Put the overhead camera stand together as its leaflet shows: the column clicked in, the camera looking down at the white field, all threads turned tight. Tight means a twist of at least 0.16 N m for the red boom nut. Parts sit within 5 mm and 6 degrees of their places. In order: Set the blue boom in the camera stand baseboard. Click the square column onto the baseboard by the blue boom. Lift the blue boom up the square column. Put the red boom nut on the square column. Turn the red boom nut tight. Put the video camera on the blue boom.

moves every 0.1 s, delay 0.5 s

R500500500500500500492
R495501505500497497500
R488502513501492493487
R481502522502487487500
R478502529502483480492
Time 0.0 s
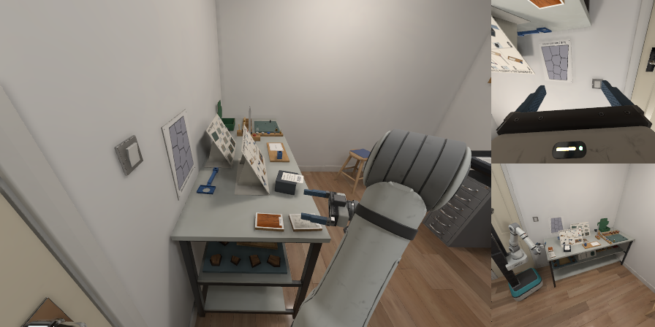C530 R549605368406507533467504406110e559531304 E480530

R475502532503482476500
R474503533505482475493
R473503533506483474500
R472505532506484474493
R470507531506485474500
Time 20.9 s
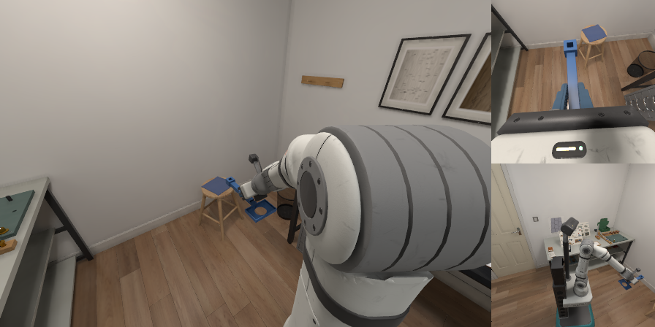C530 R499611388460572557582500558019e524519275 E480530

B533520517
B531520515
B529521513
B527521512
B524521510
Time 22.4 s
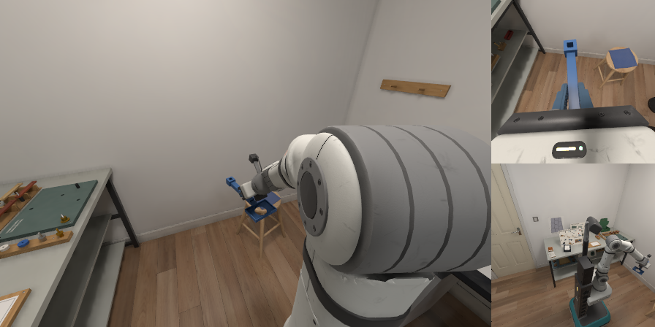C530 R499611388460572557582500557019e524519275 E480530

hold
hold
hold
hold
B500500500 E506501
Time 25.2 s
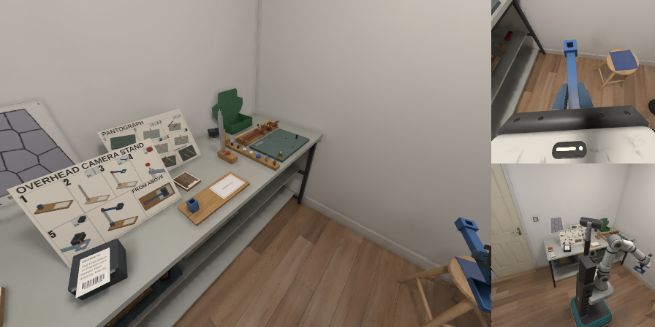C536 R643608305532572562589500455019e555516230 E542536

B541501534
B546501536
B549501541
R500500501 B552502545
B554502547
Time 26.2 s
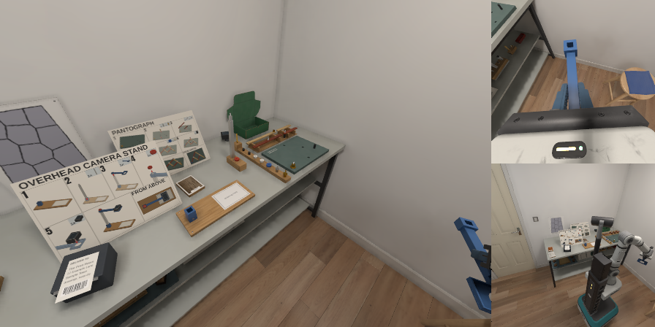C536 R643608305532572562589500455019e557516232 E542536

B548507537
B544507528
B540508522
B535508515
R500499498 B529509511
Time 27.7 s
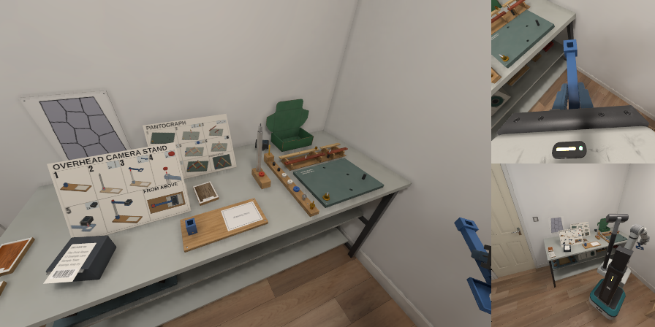C536 R643608305531572562589500455019e555516229 E542536

R477504510500499500500
R460505516500493500500
R450510523500487500500
R443512525501482500500
R439511525501479500500
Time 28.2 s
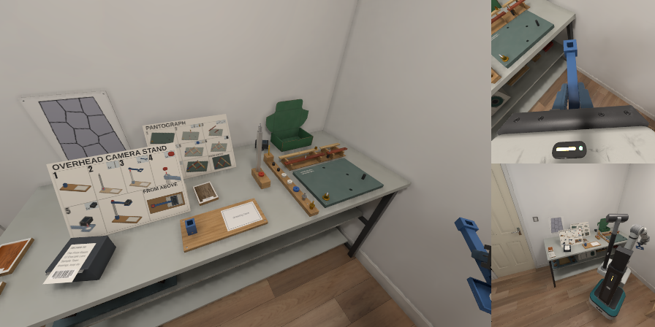C536 R642608305532572562589500455019e554516228 E542536

R438512526500477500500
R437513526500475500500
R437513525501473501500
R437512525501473501500
R437512525500472500500
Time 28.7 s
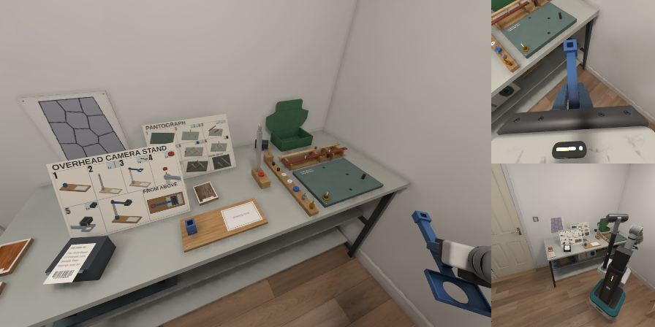C536 R618613316519572567597499474019e550516226 E542536

R437512524500472500500
R438512523501471501500
R438512523501471501500
R438512523501472501500
R438512522500472501500
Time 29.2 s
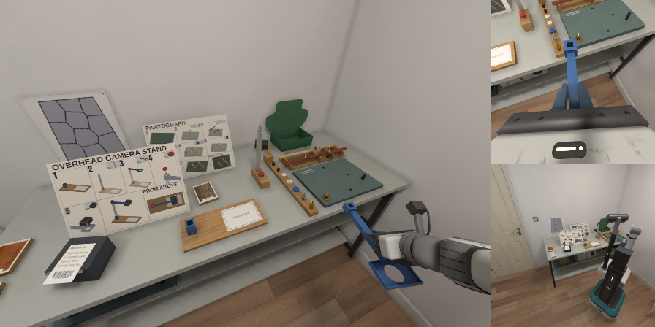C536 R587620328489572569599500516019e553516230 E542536

R439511522500472500500
R440511522501473500500
R440511522501475501500
R440511522500476501500
R441512522500478501500
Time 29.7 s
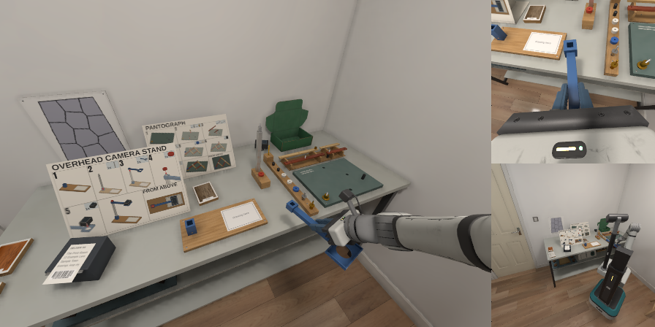C536 R550628342453572552574500567019e558519251 E542536

R442512522500480501500
R444512522501485501500
R447512522501490501500
R457510519500495500500
R469508514
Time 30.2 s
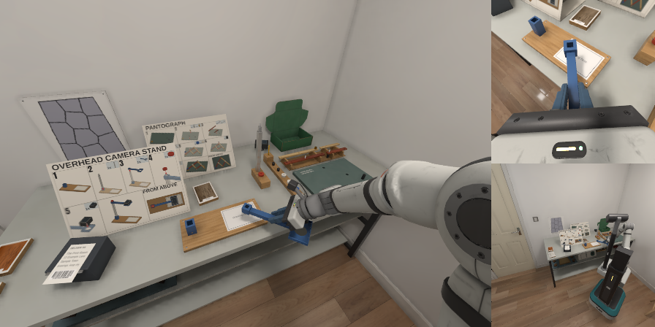C536 R517634354435572524535500594019e552528275 E542536

R481505509
R490503505501500501500
R496501503
R498501501
hold
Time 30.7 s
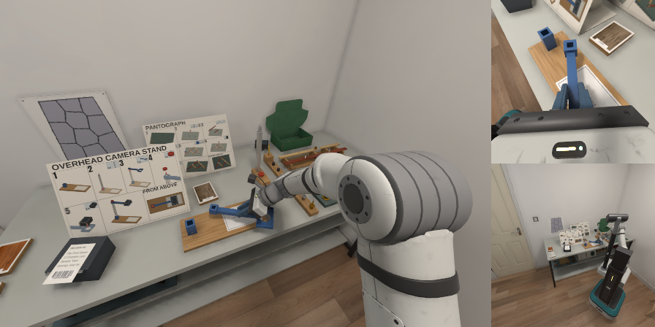C536 R492641364431572510515500599019e542537288 E542536

hold
hold
R501500500
R500503500
R500505500
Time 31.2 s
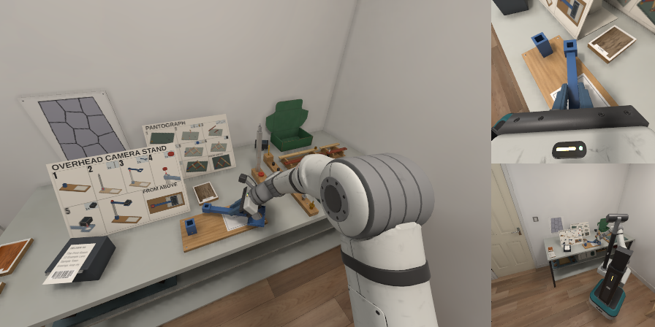C536 R486643367430571511515499599019e539540291 E542536

R500505500
R500505500
R500505500
R500505500
R501504499
R501505499
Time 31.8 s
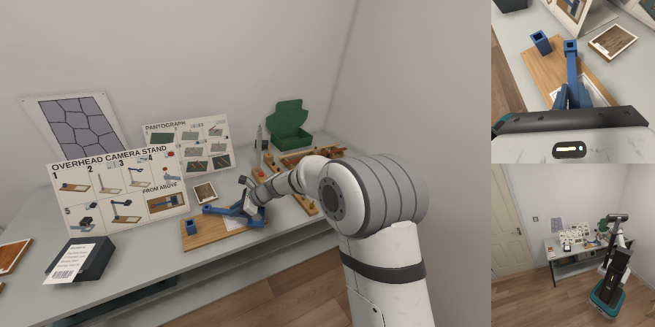C536 R486645367430571511515499599019e539540291 E542536

R500505500
R500505500
R500505500
R500505500
R500505500
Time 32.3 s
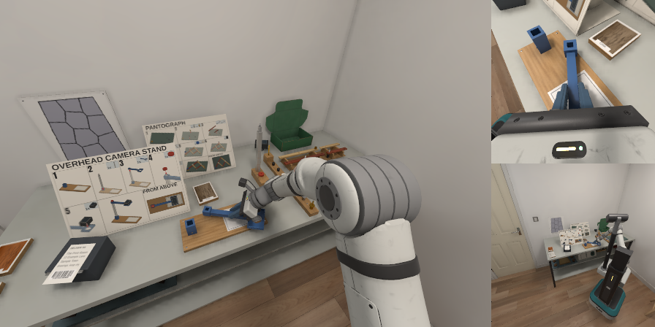C536 R486648367430571511515499599019e539542293 E542536

R500504500
R500499500
hold
hold
hold
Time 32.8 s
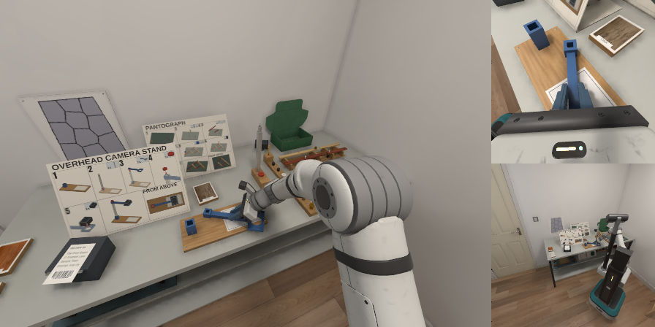C536 R486651367430571511515500599019e539543294 E542536

hold
hold
R500499500500500500521
hold
hold
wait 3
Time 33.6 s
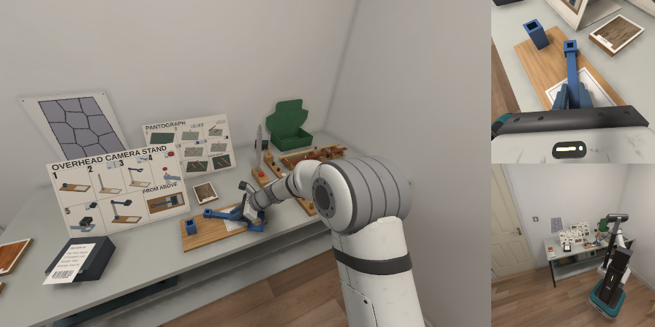C536 R486651367431571511515500599019e538544295 E542536

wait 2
R503491499
R507481498
R509476498
R509477501500501500503
R512482513500505500500
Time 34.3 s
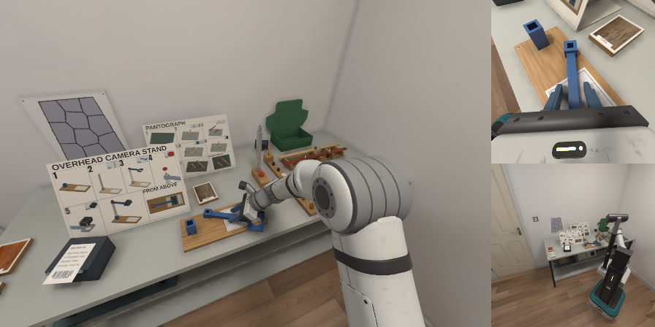C536 R486651367431571511515500599040e538544295 E542536

R516486525500511500505
R521489539499518500500
R524488550500525500503
R527487556500530501500
R527487557500532501504
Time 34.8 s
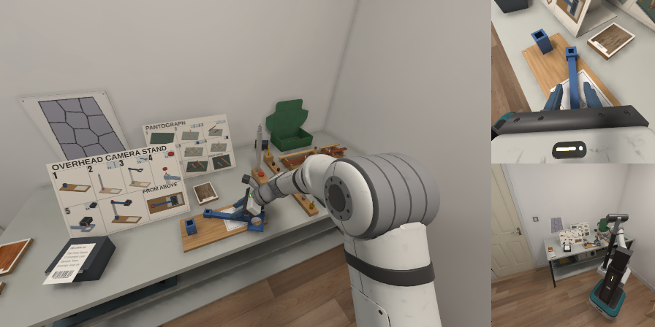C536 R489642367431571511515499599040e541539290 E542536

R527488558500533500500
R527489557500533500500
R529493551501529500500
R530498543501524500500
R525501532501517500500
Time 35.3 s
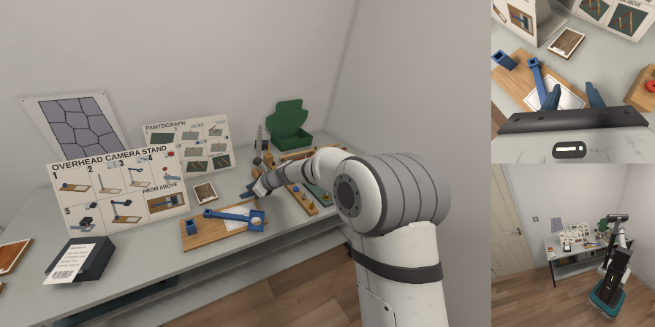C536 R502634392441571539555501583052e544541292 E542536

R517502522501511499500
R509502513500507499500
R503501507
R501501503
R500501501500501500500
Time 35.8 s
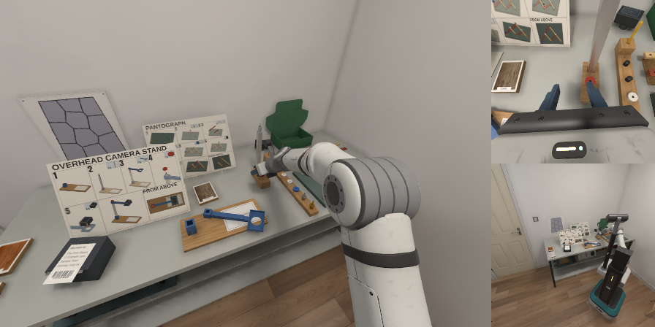C536 R517631419468571563589501545052e544547299 E542536

hold
hold
hold
R498502509
R495505518
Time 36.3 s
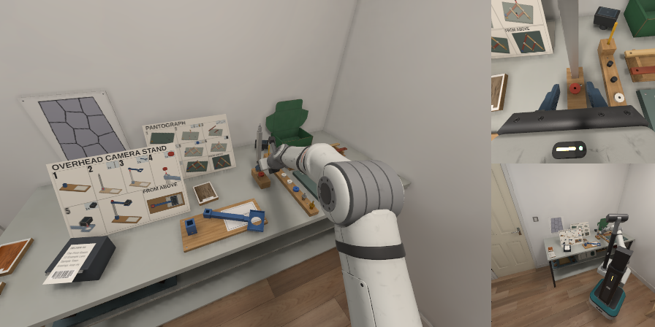C536 R521632424474571565593500537052e544550302 E542536

R493508523501500500500
R492507524501500500487
R492507524
R492507522500500500484
R494504515
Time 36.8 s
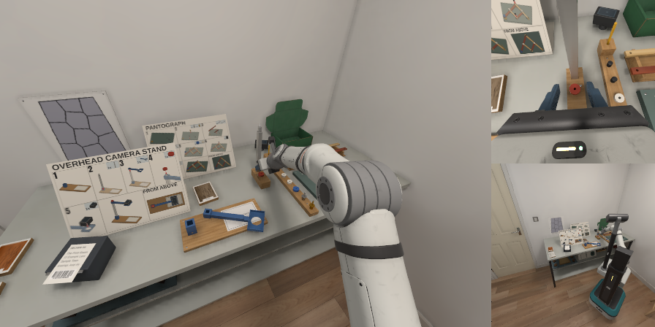C536 R520632426474571566593500537052e544551303 E542536

R496501509
R498500504
R499500502
hold
R500500500500500500464
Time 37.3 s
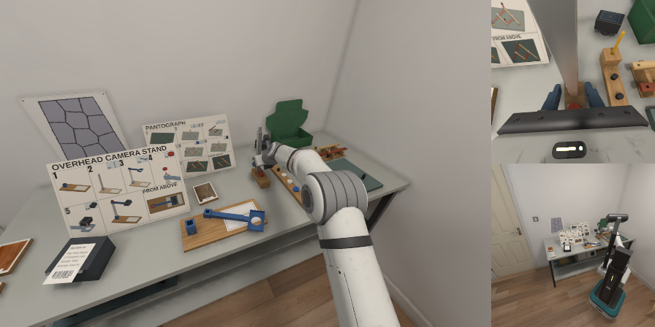C536 R516637439474571566593500537038e541565313 E542536

hold
hold
hold
hold
hold
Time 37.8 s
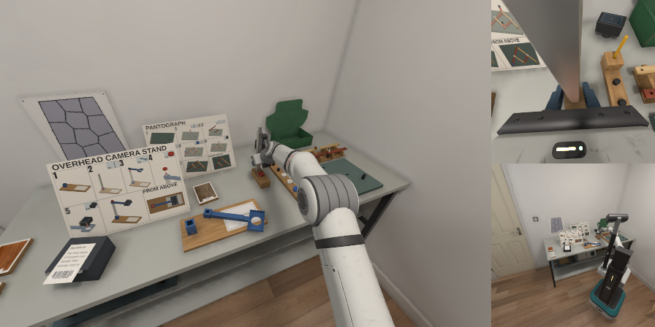C536 R515637441474571566593500537036e541567314 E542536

hold
hold
R500491499
R500482499
R500476500
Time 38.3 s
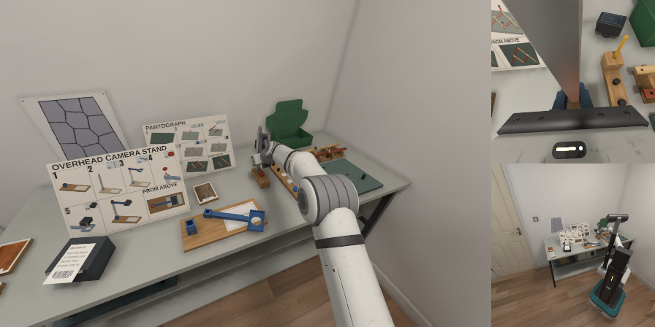C536 R515637441474571566593500537020e541567314 E542536

R500476500
R500476500
R500476499
R500476499
R500476499
R501473497501502500500
